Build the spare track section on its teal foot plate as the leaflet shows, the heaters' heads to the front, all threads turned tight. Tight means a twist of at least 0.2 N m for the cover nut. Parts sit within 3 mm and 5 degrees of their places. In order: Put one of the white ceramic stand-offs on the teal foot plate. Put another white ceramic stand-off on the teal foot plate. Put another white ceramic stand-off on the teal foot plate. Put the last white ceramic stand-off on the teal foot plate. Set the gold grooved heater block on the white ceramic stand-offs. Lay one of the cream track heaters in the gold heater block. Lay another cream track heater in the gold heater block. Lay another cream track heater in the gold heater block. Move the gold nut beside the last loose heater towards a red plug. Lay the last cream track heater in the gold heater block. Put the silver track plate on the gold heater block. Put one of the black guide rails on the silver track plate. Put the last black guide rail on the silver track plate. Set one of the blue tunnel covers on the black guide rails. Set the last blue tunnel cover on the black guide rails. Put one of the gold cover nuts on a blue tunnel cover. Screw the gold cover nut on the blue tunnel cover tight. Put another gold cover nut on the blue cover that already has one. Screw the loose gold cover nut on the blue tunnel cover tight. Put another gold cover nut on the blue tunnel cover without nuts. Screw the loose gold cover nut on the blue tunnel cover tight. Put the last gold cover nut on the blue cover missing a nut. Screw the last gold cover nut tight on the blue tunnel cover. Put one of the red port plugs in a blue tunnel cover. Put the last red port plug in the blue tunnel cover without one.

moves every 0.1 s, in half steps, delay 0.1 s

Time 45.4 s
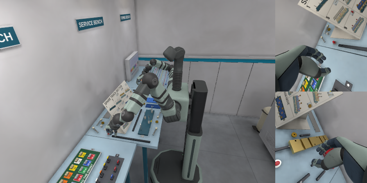C528 R498671606500600499402500481022t513522605i520557605m506556605r492534555e584637618 L450671428500600501575501434023t512478605i520443605m506443605r491466555e513583434

hold
hold
L496486505500502500500t500501500i500499500m500499500
L489476513500508500500i500498500m500498500
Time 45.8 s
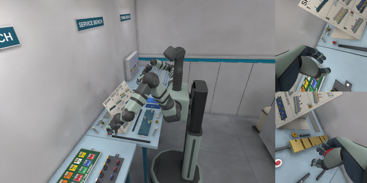C528 R499671606500600499402499481022t513522605i520557605m506556605r492534555e584637618 L451670429499600501575501434023t512479605i520443605m506443605r491466555e513582434

L475492538500520500500
L461518564500532500500
L448536581500540500500
L444542588500546500500
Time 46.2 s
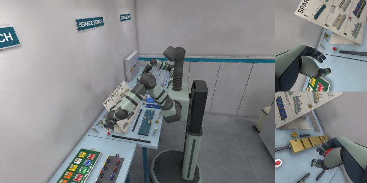C528 R499671606500600499402499481022t513522605i520557605m506556605r492534555e584637618 L442671442500600500558500418026t512479605i520441605m506441606r491466555e506587436

L443544590500546500500
L445544590502546501500
L445542590502546501500
L445542588501544503500
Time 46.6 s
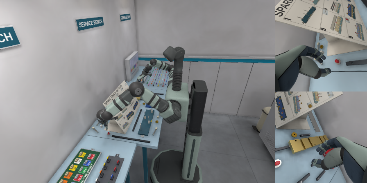C528 R499671606500600499402499481022t513522605i520557605m506556605r492534555e584637618 L429681462500600500525500403026t512479605i520441605m506441606r491466555e489601438

L445542588501544503500
L448542587500544500500e435626497
L452536576499538502500e448630497
L457530563501532503500e465630515
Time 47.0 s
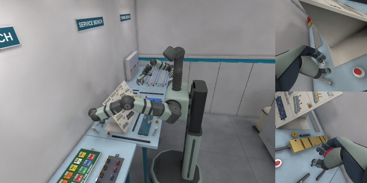C528 R499671606500600499402500481022t513522605i520557605m506556605r492534555e585637618 L418691481500600499493499400026t512479605i520441605m506441606r491466555e476627439

L468528546501524503500e475614527
L484530526502514501500e489582530
L495526513502508501500
L500512504
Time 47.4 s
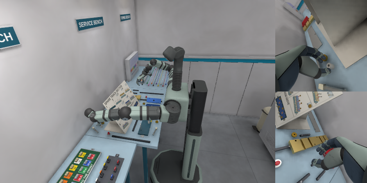C528 R499671606500600499402499481022t513522605i520557605m506556605r492534555e585637618 L412697488500600500480500402026t512479605i520441605m506441606r491466555e473645444

hold
hold
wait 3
L505498498
hold
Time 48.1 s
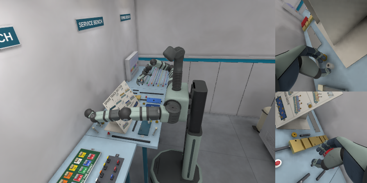C528 R499671606500600499402500481022t513522605i520557605m506556605r492534555e585637618 L412698489499600500480500402026t512479605i520441605m506441606r491466555e473645444

L505498498
L505498498
hold
L505500498t500498500i500502500m500502500
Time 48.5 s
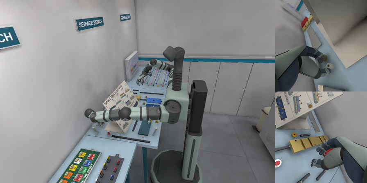C528 R499671606500600499402500481022t513522605i520557605m506556605r492534555e585637618 L412698489499600500480500402026t512479605i520441605m506441606r491466555e473645444

L503510497t500495499m500502499
L503520497t501491498i499504499m500504499r500500499
L505526498t500500499i500501500m500501500r500500501
L503524497500498500500t500503500
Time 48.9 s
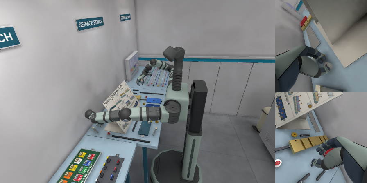C528 R499671606500600499402499481022t513522605i520557605m506556605r492534555e585637618 L412701488499600500480500402017t513473604i520444605m506444605r491466555e473646445

L503516497
Lt500502501
Lr500500499
hold
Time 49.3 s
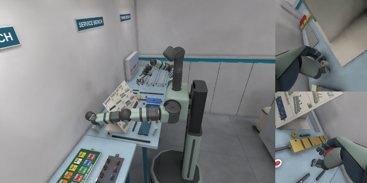C528 R499671606500600499402499481022t513522605i520557605m506556605r492534555e585637618 L412703488499600500481500402021t512478604i520443605m506445605r491466556e473648445

hold
Lt500496500i500504500m500503500
Lt500494500i500505500m500504500
Li500506500m500504500
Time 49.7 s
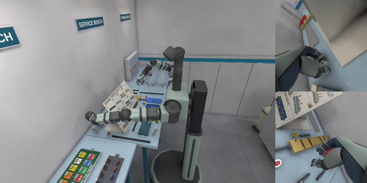C528 R499671606500600499402499481022t513522605i520557605m506556605r492534555e585637618 L412704488500600500481500402017t513476605i520446605m506446605r491466555e473648445

Lt500495500i500506500m500504500
Lt500500499i500506500m499500500
Lt500497499i499502499m500501500
Lt501490497i499503498m500503498r500500499
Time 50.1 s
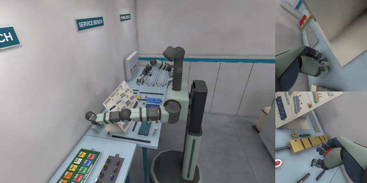C528 R499671606500600499402500481022t513522605i520557605m506556605r492534555e585637618 L412704488500600500481500402012t512474605i520451606m505449605r491466555e473648445

Lt502487496i499503498m500504498r500500497
L505486498t502490498
L505466498t501491497i499505498r500500498
L503436497t501491497i499506498m500505498r500500498
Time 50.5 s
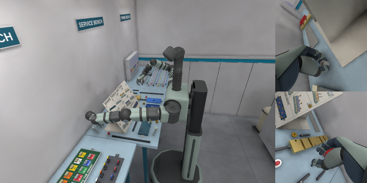C528 R499671606500600499402500481022t513522605i520557605m506556605r492534555e585637618 L412700488500600500481500402009t513471604i520450605m505449605r491466552e473646444

L506410496t501490497r500500498
L518404475500498500500r500500498
L536422439500494500500r500500498
L552442406502490501500t502489496i498506498r500499498
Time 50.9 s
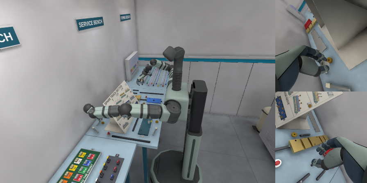C528 R499671606500600499402500481022t513522605i520557605m506556605r492534555e585637618 L415684485499600500482499402009t512471604i521450605m506449605r491466550e474635441

L562456393502488501500t502488496i498507498m499506498r500499498
L568462393501488498500t502487496
L572466399499490497500r500499499
L585472416i499508497r500499499
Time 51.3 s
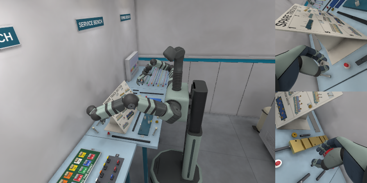C528 R499671606500600499402499481022t513522605i520557605m506556605r492534555e585637618 L430673459499600500492500400009t513471604i520450605m505450605r491465548e488606427

L605480443500506500500r500499499
L618488476500516500500
L622498510499524497500
L622504533499528497500
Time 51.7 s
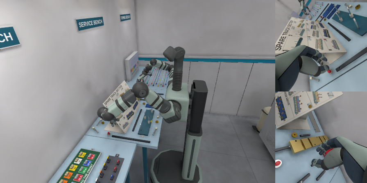C528 R499671606500600499402499481022t513522605i520557605m506556605r492534555e584637618 L454671453499600501483501402008t513471604i521451605m505450605r491464547e502590431

L620508545498530499500
L621510548498532499500
L622510546499530497500
L615510541499528497500
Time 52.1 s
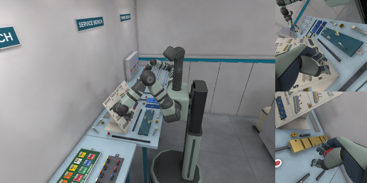C528 R499671606500600499402500481022t513522605i520557605m506556605r492534555e584637618 L477672462499600500464500407008t513471604i521451605m505450605r491464547e510583444

L600516535501526498500
L573526523501518498500
L535536509501508498500
L511534500
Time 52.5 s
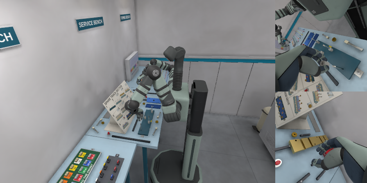C528 R499671606500600499402499481022t513522605i520557605m506556605r492534555e584637618 L495678469499600500450500414008t513471604i521451605m505450605r491464547e518581458

hold
hold
L503498499
hold
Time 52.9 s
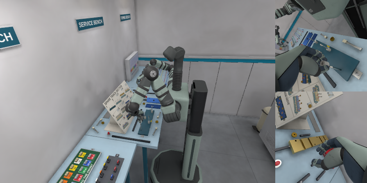C528 R499671606500600499402500481022t513522605i520557605m506556605r492534555e584637618 L496680469500600501450501414008t513471604i521451605m505450605r491464547e517582458

L501504496
L498512493499502502500
L496516492
L500516496
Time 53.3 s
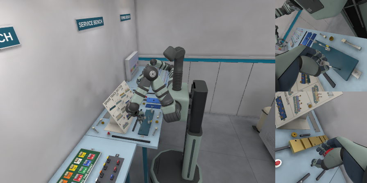C528 R499671606500600499402499481022t513522605i520557605m506556605r492534555e584637618 L495682469499600500449500414008t513471604i521451605m505450605r491464547e516583458

L501512496
hold
hold
hold
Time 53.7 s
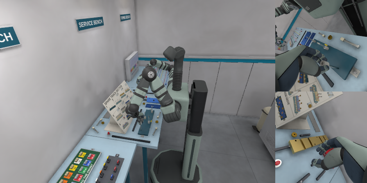C528 R499671606500600499402500481022t513522605i520557605m506556605r492534555e584637618 L495684469499600500449500414008t512471604i521451605m505450605r491464547e514584459

hold
hold
L501500498
L499500497
hold
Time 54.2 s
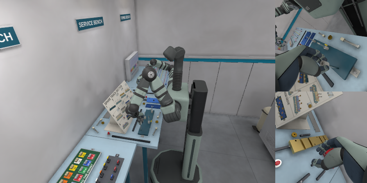C528 R499671606500600499402499481022t513522605i520557605m506556605r492534555e584637618 L495684469499600500449500414008t512471604i521451605m505450605r491464547e514584459

hold
hold
L503516497
L504532495501498498500
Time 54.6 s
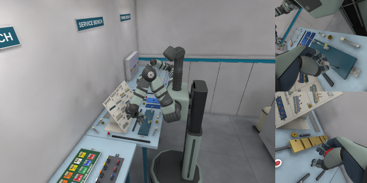C528 R499671606500600499402499481022t513522605i520557605m506556605r492534555e584637618 L495686469499600500449500414008t512471604i521451605m505450605r491464547e512584459

L503540497
L501544496
L503544497
L503542497
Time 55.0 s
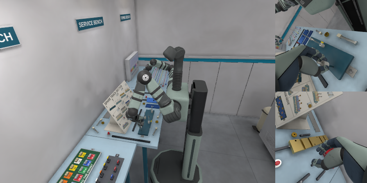C528 R499671606500600499402500481022t513522605i520557605m506556605r492534555e584637618 L495695469500600501450501414008t512471604i521451605m505450605r491464547e504590459

L504536495
L504528495
L503516497
Lm500507497
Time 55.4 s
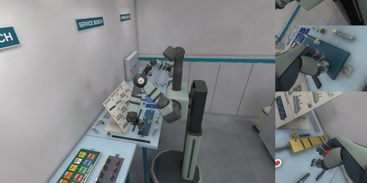C528 R499671606500600499402500481022t513522605i520557605m506556605r492534555e585637618 L495701469500600501450501414008t512471604i521451605m504450605r491464547e500593459

hold
hold
Lt503490497i498505498m500505498
Lt501497499i499502499m500502499
Lt500501500i501500500m500499500
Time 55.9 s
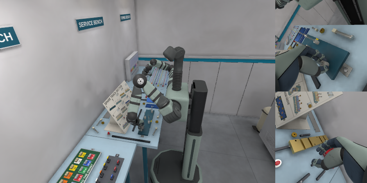C528 R499671606500600499402499481022t513522605i520557605m506556605r492534555e585637618 L495701469500600501450501414008t512471604i520451605m504450605r491464547e499594459

Li501500500
Li500499500m500499500
Lt500501500i500498500m500499500
Lt501503500i500497500m500497500
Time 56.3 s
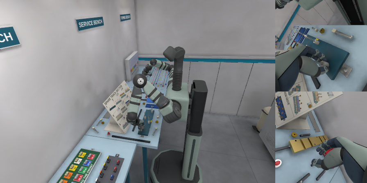C528 R499671606500600499402499481022t513522605i520557605m506556605r492534555e584637618 L495701469500600501450500414012t511473604i521449605m504448605r491464547e499594459

Lt501506500i500495500m500494500r500501502
Lt501504500i499495500m501495500r500502505
Lm501498500r500502505
L501496498r500501505
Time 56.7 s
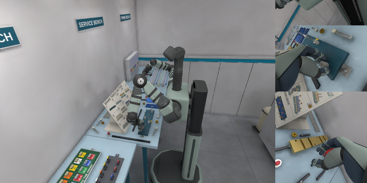C528 R499671606500600499402499481022t513522605i520557605m506556605r492534555e584637618 L495701469500600501450500414022t512478604i520444605m505443605r491466550e499594459

L501478498r500500504
L501456498
L501436496
L503424497
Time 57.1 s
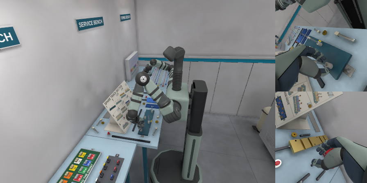C528 R499671606500600499402500481022t513522605i520557605m506556605r492534555e584637618 L495695469500600500450500414022t512478604i520443605m505443605r491466555e503590459

L503430499
L501448498
L499472497
hold
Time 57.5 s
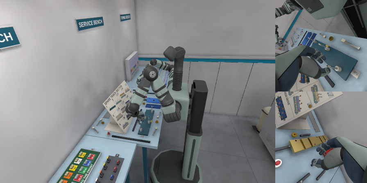C528 R499671606500600499402499481022t513522605i520557605m506556605r492534555e584637618 L495681469500600500450500414022t512478604i520443605m505443605r491466555e515582457

hold
hold
hold
Rt500496501i500505502m500502501r500500501
Rt500487502i500515503m500511502r500498512
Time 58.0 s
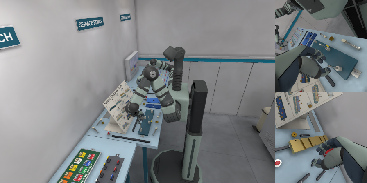C528 R499671606500600499402500481022t513522605i520557605m506556605r492534555e584637618 L495681468500600500450500414022t512478604i520443605m505443605r491466555e516582456

Rt500476500i499525500m499521501r499510534
Rt500473498i498525497m498523501r498535544
Rt500480497i498517496m498522498r498557531
Ri499508498r499542512
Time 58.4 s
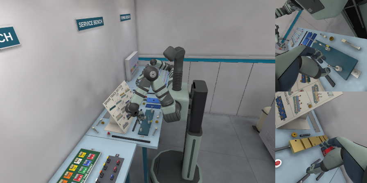C528 R499671606500600499402499481078t512493604i518586605m504582607r490565603e584637618 L495681468500600500450500414022t512478604i520443605m505443605r491466555e516582456

Rr500523500
Rr500509499
R499496497500498500500t500501500i500495501m500498500r500500499 L500496496500498500500
R491486496501492498500t500504501m500495500r500496499 L492488488500490500500
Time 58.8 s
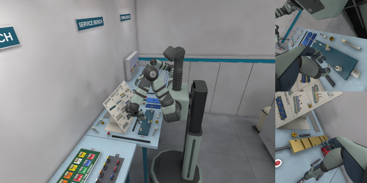C528 R499671606500600499402499481081t512490603i518589604m504589605r489589603e584637618 L495681468500600500450500414022t512478604i520443605m505443605r491466555e516582456

R479482494501482498500t500506501i500495501m500495500 L479478477500480500500
R453504489500462496500t500505501i500497500m500495500r500497500 L458480459500464500500
R430534487501444492500t500506501i500497500m500499500 L440486443500448500500
R418550484504438491500t500501500i500499500m500499500 L431488438500440500500
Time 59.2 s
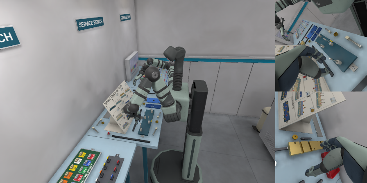C528 R489673605504600500411504455073t513497605i518582605m504583605r490583602e573626616 L486677461500600500474500403022t512478604i520443605m505443605r491466555e516581447

R416554484505436493500t500503500i500499500m500499500r500499500 L430488435500438500500e495502456
R421552488505436493500t500499500i499500500 L432486436499438502500e494504466
R423552488505436493500i499500500 L434486437499438502500e485508482
R422552486506438496500i500501500 L434486437499440502500e484508485
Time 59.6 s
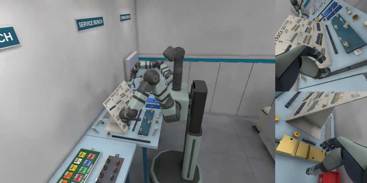C528 R473683603509599505438510422071t513498605i517581605m504582605r490582602e551620610 L473674449500600500516500401022t512478604i520443605m505443605r491466555e516581440

R426552485505442498500 L432488436500440500500e488506481
R447548487505456498500 L434488437500440500500
R471540491504474500500 L437488440499442502500
R493522497 L450486451499450502500
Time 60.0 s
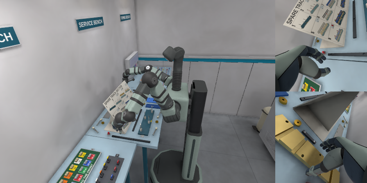C528 R459695600509599513472515405073t512497605i517582605m504582605r490582602e523625593 L457672435500600500558500418022t512478604i520443605m505443605r491466555e513582436

L464488465499464502500
R504498501499500502500 L481494482499480502500
hold
hold
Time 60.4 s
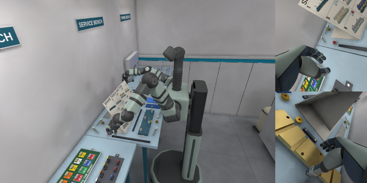C528 R459696601507599513474515404073t512497605i517582605m504582605r490582602e521627591 L450670428499600500575501434022t512478604i520443605m505443605r491466555e513583435

hold
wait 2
R504498500 L504498501
L504498501
L504498501
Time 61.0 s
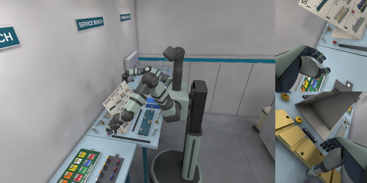C528 R459696601507599513474515404073t512497605i517582605m504582605r490582602e521627591 L450670428499600500575501434022t512478604i520443605m505443605r491466555e513583435

hold
hold
R502510501
R502524501
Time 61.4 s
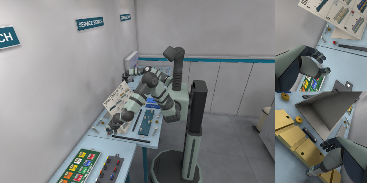C528 R459697601507599513474515404073t512497605i517582605m504582605r490582602e521627591 L450670429499600500575501434022t512478604i520443605m505443605r491466555e513582435

R502530501503502499500
R503526499
R503514497
R503504499
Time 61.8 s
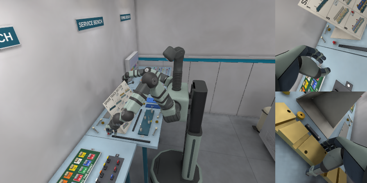C528 R459703601508599514473516405073t512497605i517582605m504582605r490582602e520630592 L450670429499600500575501434022t512478604i520443605m505443605r491466555e513582435

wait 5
R503500499
hold
hold
hold
